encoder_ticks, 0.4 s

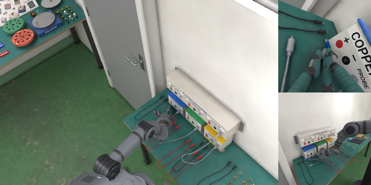R joints -14 90 94 66 -20 -52 116, 474 -547 820, 56 -68 -47, 30 -36 88, 14. Torso joints 845. Base. Camera -430 100 2564, 53 -27 -80, -60 -79 -14
1886,3076,3119,2798,1825,1459,3365,14,845,0,0,2048

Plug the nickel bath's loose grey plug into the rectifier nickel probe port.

1741,3195,3004,2934,1938,1452,3323,0,845,0,0,2048
